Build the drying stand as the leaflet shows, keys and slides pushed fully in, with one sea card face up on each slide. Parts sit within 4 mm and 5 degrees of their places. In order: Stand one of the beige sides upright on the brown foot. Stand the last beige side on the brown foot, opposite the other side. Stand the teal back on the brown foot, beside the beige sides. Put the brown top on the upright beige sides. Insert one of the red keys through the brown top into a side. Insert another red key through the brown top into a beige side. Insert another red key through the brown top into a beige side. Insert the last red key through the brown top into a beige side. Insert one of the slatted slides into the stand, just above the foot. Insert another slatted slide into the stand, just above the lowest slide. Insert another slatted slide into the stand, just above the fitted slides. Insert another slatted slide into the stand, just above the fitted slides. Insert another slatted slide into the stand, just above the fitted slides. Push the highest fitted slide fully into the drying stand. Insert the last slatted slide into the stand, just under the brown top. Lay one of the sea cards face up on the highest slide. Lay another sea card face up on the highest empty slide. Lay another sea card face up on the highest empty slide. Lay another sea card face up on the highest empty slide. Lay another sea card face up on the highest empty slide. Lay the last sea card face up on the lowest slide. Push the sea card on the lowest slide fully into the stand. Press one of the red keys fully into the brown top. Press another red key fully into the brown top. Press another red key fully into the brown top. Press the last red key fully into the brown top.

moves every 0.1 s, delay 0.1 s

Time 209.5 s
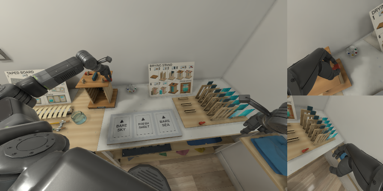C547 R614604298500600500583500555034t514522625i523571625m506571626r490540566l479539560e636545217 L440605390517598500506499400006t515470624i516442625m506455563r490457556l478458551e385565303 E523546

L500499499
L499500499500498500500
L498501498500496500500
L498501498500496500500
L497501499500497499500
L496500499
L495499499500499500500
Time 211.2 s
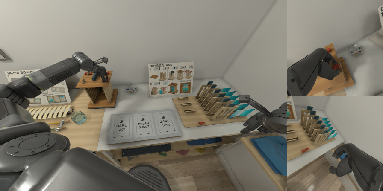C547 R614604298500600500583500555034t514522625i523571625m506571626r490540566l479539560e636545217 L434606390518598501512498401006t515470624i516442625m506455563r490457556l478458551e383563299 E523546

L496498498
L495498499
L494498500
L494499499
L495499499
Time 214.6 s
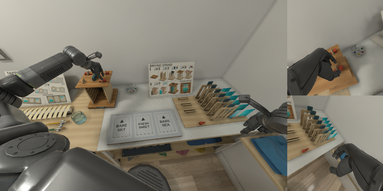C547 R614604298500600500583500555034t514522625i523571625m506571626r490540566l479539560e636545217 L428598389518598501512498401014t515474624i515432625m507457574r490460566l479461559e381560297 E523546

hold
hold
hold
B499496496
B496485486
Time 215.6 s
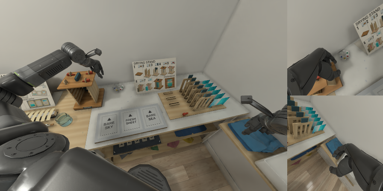C547 R614604297499600500584500555034t515522625i523571625m506571626r490540566l479539560e635545216 L429595388518598501512499401014t515474624i515432625m507457574r490460566l479461559e381560297 E523546

B483450452
B487460462
B491473474
B496487488
hold
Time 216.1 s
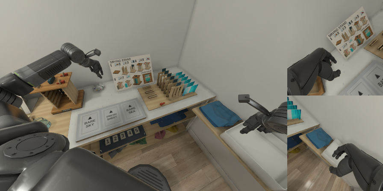C546 R613604299499600501583500555034t515522625i523571625m506571626r490540566l479539560e633545221 L427595390518598501512499401014t515474624i515432625m507457574r490460566l479461559e378560299 E523546

hold
hold
hold
hold
hold
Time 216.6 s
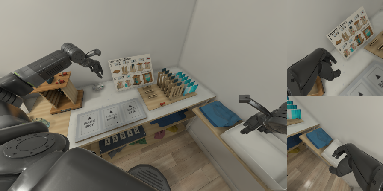C547 R614604298500600500583500555034t515522625i523571625m506571626r490540566l479539560e636545217 L428596389518598500512498401014t515474624i515432625m507457574r490460566l479461559e382560297 E523546

hold
hold
hold
hold
hold
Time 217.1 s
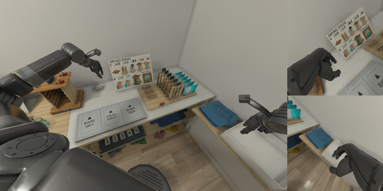C547 R614604298500600500583500555034t515522625i523571625m506571626r490540566l479539560e636545217 L428596389518598500512498401014t515474624i515432625m507457574r490460566l479461559e381560297 E523546

hold
hold
hold
L509503501500499501500t500506500i500494500
L518509502499498501500t500507500i500493500
L531517504499497502500
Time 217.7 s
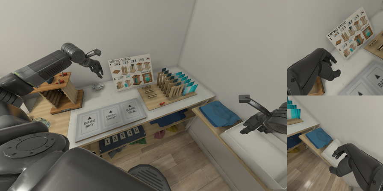C547 R614604298500600500583500555034t515522625i523571625m506571626r490540566l479539560e636545218 L429597389518598501513498401015t515475624i515432625m507457574r490460566l479461559e382561298 E523546

L540522505499496503500
L548527505499495503500
L549528505498495503500
L550528505499495503500
L551528504499494503500
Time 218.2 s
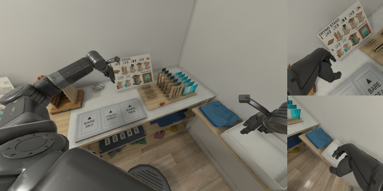C547 R614604298500600500583500555034t515522625i523571625m506571626r490540566l479539560e636545217 L451610392513599499521496402025t515481624i515425626m507457574r490460566l479461559e397575313 E523546

L551528503499494502500
L551528502499495502500e542520522
L551528501500495502500e543518519
L551527500501495502500e544518516
L551528497501495501500e546518513
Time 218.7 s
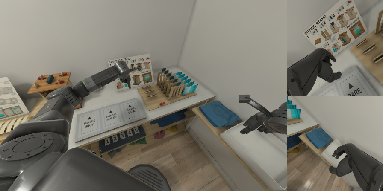C547 R614604298500600500583500555034t515522625i523571625m506571626r490540566l479539560e636545217 L474623394510600498529495404025t515481624i515425626m507457574r490460566l479461559e414584322 E523546

L550526496501496501500
L551525494501496500500
L551525492502495499500
L551523488503495498500
L550522485504496498500
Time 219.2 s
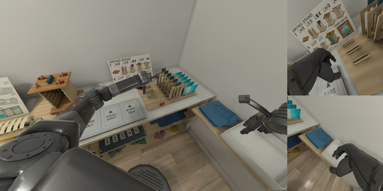C547 R613604298500600500583500555034t515522625i523571625m506571626r490540566l479539560e635545217 L501638392509600500537497407025t515481624i515425626m507457574r490460566l479461559e437593327 E523546

L550520481504496497500e540512496
L548519479504495496500
L546518482503493496500
L543519487501491497500
L534515490501492498500
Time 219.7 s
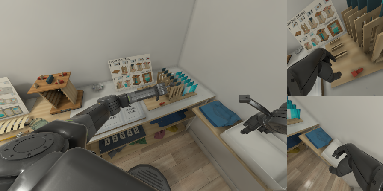C547 R613604298500600500583500555034t515522625i523571625m506571626r490540566l479539560e635545217 L526648384514599507546500411025t515481624i515425626m507457574r490460566l479461559e459599324 E523546

L523509491501494499500
L510504494
hold
hold
L498499499
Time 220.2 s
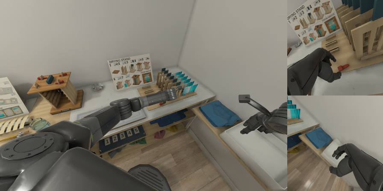C547 R613604298500600500583500555034t515522625i523571625m506571626r490540566l479539560e635545218 L537653381514599509553500415025t515481624i515425626m507457574r490460566l479461559e471601321 E523546

hold
hold
hold
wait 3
L498499500
L497499500
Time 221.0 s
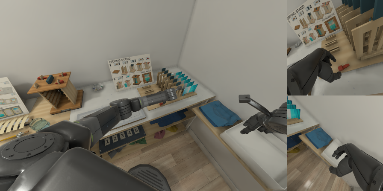C547 R613604298500600500583500555034t515522625i523571625m506571626r490540566l479539560e635545217 L537653381515598509553500415025t515481624i515425626m507457574r490460566l479461559e471601321 E523546

hold
hold
hold
L499504500t500495500i500506500
L499510501
L499518501500499500500
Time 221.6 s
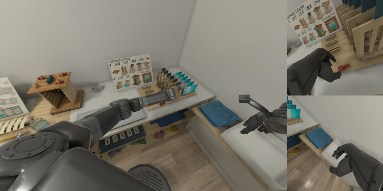C547 R613604298500600500583500555034t515522625i523571625m506571626r490540566l479539560e635545217 L537655381514599509553500415021t515479624i515428626m507457574r490460566l479461559e471601321 E523546

L499521500t500496500i500506500
L499518499t500497500i500506500
L498512499t500497500i500506500e502500499
L499505499t500497500i501506500e501498500
Lt500496500i501506500
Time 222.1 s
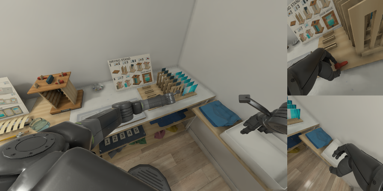C547 R613604298500600500583500555034t515522625i523571625m506571626r490540566l479539560e635545217 L537664381514599509554500416011t515473624i515437626m507457574r490460566l479461559e474602319 E523546

Li501506500
L499499500t499496500i500506500
Lt500498499i500504498
Lt500492497i501509496m500500498r500500498l500500498
Lt502485496i503514494m500500497r500500497
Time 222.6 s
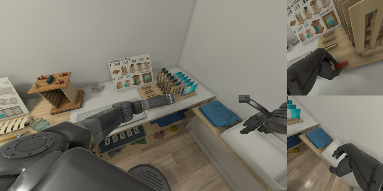C547 R613604298500600500583500555034t515522625i523571625m506571626r490540566l479539560e635545217 L537664381514599509554500416007t515472624i516442626m507457574r490460566l479461559e474603319 E523546

Lt502484496i503514495l501500497
Lm500500497r500500497
Lm500500497r500500497l501499498
Li501515494m500500497l500500498
Lm500500497r500500497l500500498
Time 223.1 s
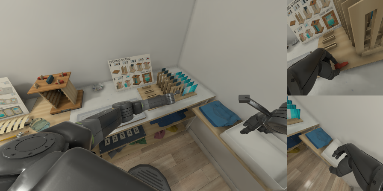C547 R613604298500600500583500555034t515522625i523571625m506571626r490540566l479539560e635545217 L537664381514599509554500416005t515470624i517442625m507457569r490460561l479460555e474603319 E523546

L499497500m500500497l500500498
L499490500
L498481500m500500497r500499497l500499498
L496477501500502500500
L494476504500504500500
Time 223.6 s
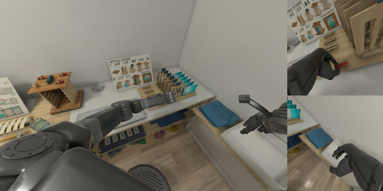C547 R613604298500600500583500555034t515522625i523571625m506571626r490540566l479539560e635545217 L537659382514598510554500416006t515470624i516442625m507456565r490460558l478460553e473602319 E523546

L488474510499508500500m500499498r500499499l500499499
L482469516498512501500
L476463522498516501500
L473458525497518500500r500499499e464478518
L471455526497519500500
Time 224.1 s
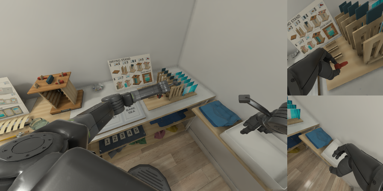C547 R613604298500600500583500555034t515522625i523571625m506571626r490540566l479539560e635545217 L529644389515599504536499407006t515470624i516442625m507455563r490459557l478459552e462597325 E523546

L472454525498520500500
L473454523498520499500
L472453523498520499500
L472453522499520499500
L473451521500520498500
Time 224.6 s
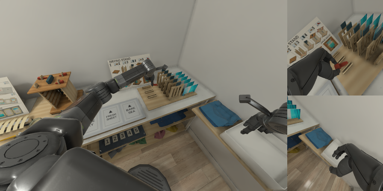C547 R613604298500600500583500555034t515522625i523571625m506571626r490540566l479539560e635545217 L515620401515599495502495400006t515470624i516442625m507455563r490458556l478458551e446585332 E523546

L473451519500520498500
L473452517500519498500
L474454515502518499500e489474504
L475457513503517499500
L479466510503513499500
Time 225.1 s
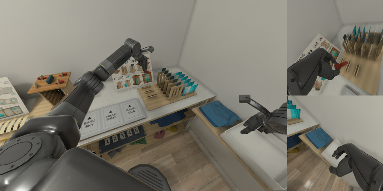C547 R613604298500600500583500555034t515522625i523571625m506571626r490540566l479539560e635545217 L501595411515598491465497406006t515470624i516442625m507455563r490458556l478458551e437570334 E523546

L485477506502509499500
L492488503
L497495500501502500500
R500499499
hold
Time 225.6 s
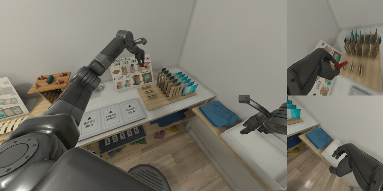C547 R613604298500600500583500555034t515522625i523571625m506571626r490540566l479539560e635545217 L497589413515599492457499410006t515470624i516442625m507455563r490458556l478458551e436567335 E523546

hold
L499499499
hold
L500499499
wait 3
B500501503
Lt503485495i503514495r499499500l500500499 B501505510
B502512522
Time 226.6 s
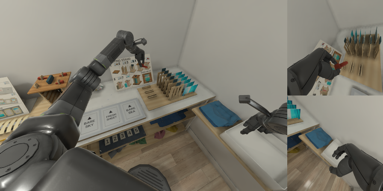C547 R613604298500600500583500555034t515522625i523571625m506571626r490540566l479539560e635545217 L497589413515599492457499410006t515470624i516442625m507455563r490458556l478458551e436567335 E523546

B503518534
B504524545
B504530555
B505535563
B505538571
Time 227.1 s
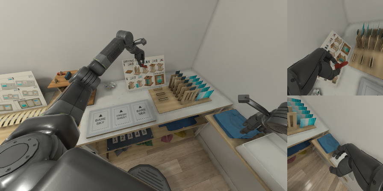C547 R613604298500600500583500555034t515522625i523571625m506571626r490540566l479539560e633545222 L496589413515599492457499410006t516469624i517442625m507455563r489457556l478458551e431567334 E523546

B505540576
B505543581
B505544582
B505545583
B505543580
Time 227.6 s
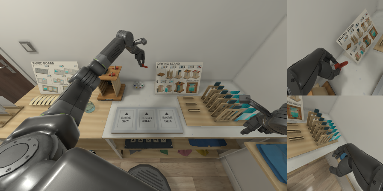C547 R613604297500600500583500555034t515522625i523571625m506571626r490540566l479539560e633545222 L497589413515599492457499410006t516469624i517442625m507455563r489457556l478458551e430567334 E523546

B505541577
B505538572
B504535565
B504530555
B503525546
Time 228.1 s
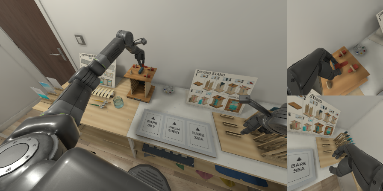C547 R614604297500600500583500555034t515522625i523571625m506571626r490540566l479539560e635545219 L497589412515599492457499410006t516469624i517442625m507455563r489457556l478458551e433567333 E523546

B503519535
B502513524
B502506512
hold
hold
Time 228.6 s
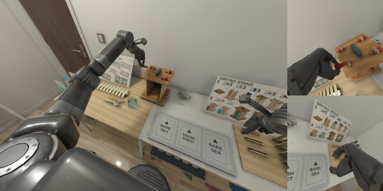C547 R614604297500600500583500555034t515522625i523571625m506571626r490540566l479539560e637545216 L498589413515598492457499410006t516469624i517442625m507455563r489457556l478458551e437567334 E523546

hold
hold
hold
Lt503486496
hold
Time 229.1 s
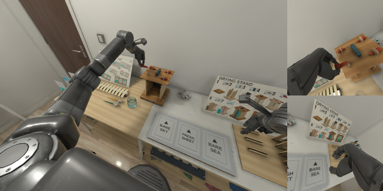C547 R614604298500600500583500555034t515522625i523571625m506571626r490540566l479539560e635545217 L497589413515599492457499410006t516469624i517442625m507455563r489457556l478458551e436567335 E523546

hold
hold
hold
L496501505499499500500
L493505510499499501500
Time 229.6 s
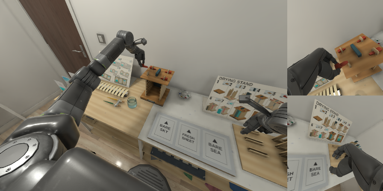C547 R613604298500600500583500555034t515522625i523571625m506571626r490540566l479539560e635545217 L497589413515599492457499410006t517469624i517442625m507455563r489457556l478458551e436567335 E523546

L494509512499501502500
L498511510499503502500
L500509506498503503500
L500507502497501504500
L500514499498500503500
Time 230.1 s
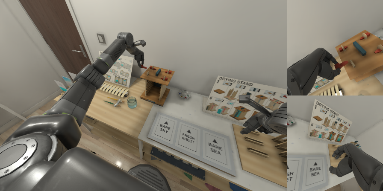C547 R614604298500600500583500555034t515522625i523571625m506571626r490540566l479539560e635545217 L495594418512599489455495411006t517469624i517442625m507455563r489457556l478458551e442565336 E523546

L501524498
L501527497
L501520498
L501511498
hold
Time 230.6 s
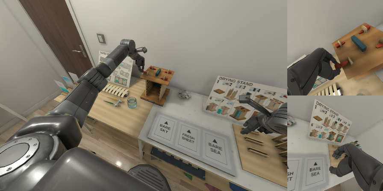C547 R614604298500600500583500555034t515522625i523571625m506571626r490540566l479539560e635545217 L496604418509599487456492411006t517469624i517442625m507455563r489457556l478458551e443570335 E523546

hold
L499498499
hold
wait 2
L499499499501501500500
L499500499502501500500
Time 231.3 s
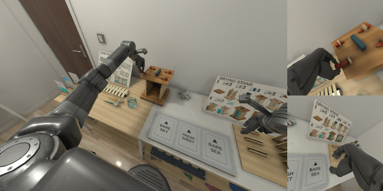C547 R614604298500600500583500555034t515522625i523571625m506571626r490540566l479539560e635545217 L496605417509599487455493411006t517469624i517442625m507455563r489457556l478458551e443570335 E523546

L499501498503500499500
L499501498504500499500
L500500498503500499500
L502500498502500499500
L504499497
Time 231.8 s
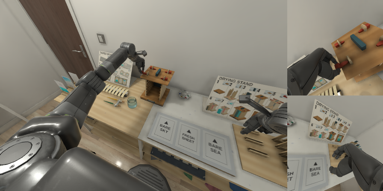C547 R614604298500600500583500555034t515522625i523571625m506571626r490540566l479539560e635545217 L497606417510599492455498411006t517469624i517442625m507455563r489457556l478458551e440573334 E523546

L505499496
L505499495
L504500495
L503499497
L504499498
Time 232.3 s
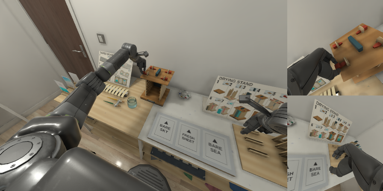C547 R614604298500600500583500555034t515522625i523571625m506571626r490540566l479539560e635545217 L499606416510599492455498411006t517469624i517442625m507455563r489457556l478458551e440574334 E523546

L504499498
L503499496
L503499496
L503499498
L504499498
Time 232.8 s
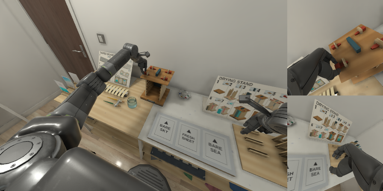C547 R614604298500600500583500555034t515522625i523571625m506571626r490540566l479539560e635545217 L501606415510599492455498411006t517469624i517442625m507455563r489457556l478458551e441574334 E523546

L504498497
L504498496
L504499496
L505499496
L505499496
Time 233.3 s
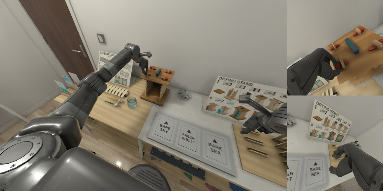C547 R614604298500600500583500555034t515522625i523571625m506571626r490540566l479539560e635545217 L504606414510599492455498411006t517469624i517442625m507455563r489457556l478458551e442574334 E523546

L505498496
L505498496
L504499497
hold
hold
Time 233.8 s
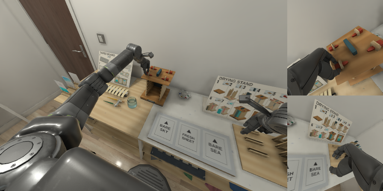C547 R614604298500600500583500555034t515522625i523571625m506571626r490540566l479539560e635545217 L506606413510599492455498411006t517469624i517442625m507455563r489457556l478458551e442575334 E523546

hold
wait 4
L500498498t501492498i500508497
L500497498t500499500i500501500
Lt500501500i500499500
Lt501502500i501499500
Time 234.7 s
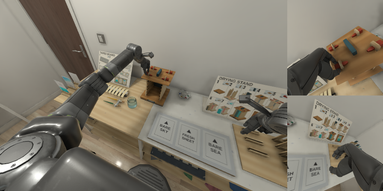C547 R614604298500600500583500555034t515522625i523571625m506571626r490540566l479539560e635545217 L506606412510599492455498411007t516470624i517441626m507455563r489457556l478458551e442575334 E523546

L499498499i500498500
Lt500502500i500498500
Lt499504500i499493500m500501504r500501502l500501501
Lm500501506r500500504l501502505
Lt499501500i499495499m499500507r500501504l501501504
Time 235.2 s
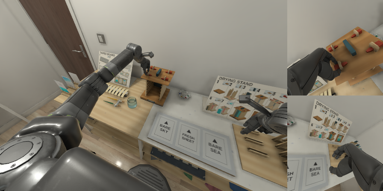C547 R613604298500600500583500555034t515522625i523571625m506571626r490540566l479539560e635545217 L506606413510599492455498411012t517473624i517437626m507456563r489457556l478459551e442574334 E523546

Lt499500500i498498499m499500506r500502506l501501506
L499497499t499499500i499499500m500500505r500502505
L499489499l501501504
L499480499m500500502r500500502
L500475498500501500500m500500502r500500502
